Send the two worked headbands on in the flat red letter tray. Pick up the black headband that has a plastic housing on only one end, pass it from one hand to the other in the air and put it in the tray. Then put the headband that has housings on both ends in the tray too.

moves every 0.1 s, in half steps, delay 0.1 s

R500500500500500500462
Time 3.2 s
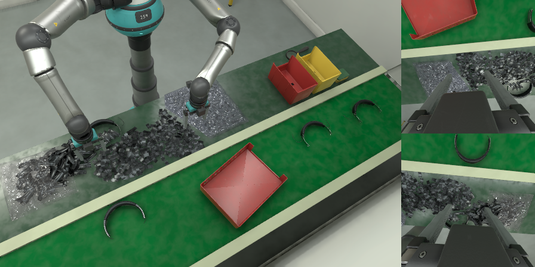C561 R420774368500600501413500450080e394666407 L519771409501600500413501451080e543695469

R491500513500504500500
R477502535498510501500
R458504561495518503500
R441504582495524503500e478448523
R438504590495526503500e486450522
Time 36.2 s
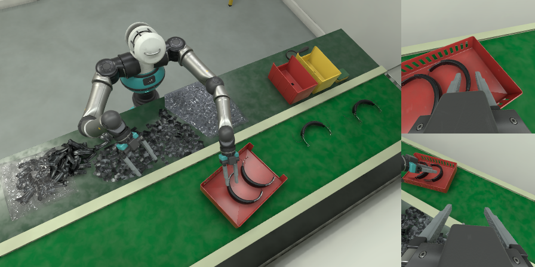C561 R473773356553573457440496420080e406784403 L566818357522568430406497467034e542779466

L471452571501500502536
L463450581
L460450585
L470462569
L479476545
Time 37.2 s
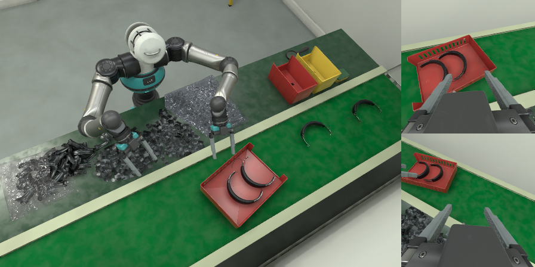C561 R473773356553573457440496420080e406784403 L555799383521569430406496467079e558769489

hold
L500500500
hold
hold
hold
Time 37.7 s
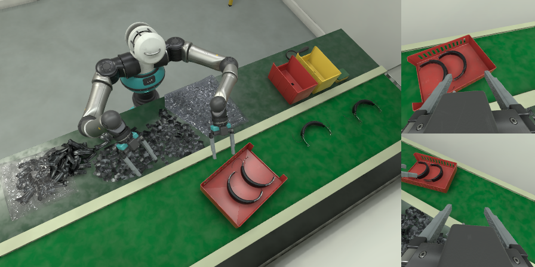C561 R473773356553573457440496420080e406784403 L555799383521569430406496467079e558769489

hold
hold
hold
hold
hold
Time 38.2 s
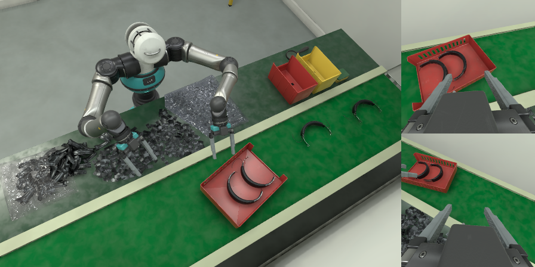C561 R473773356553573457440496420080e406784403 L555799383521569430406496467079e558769489

done
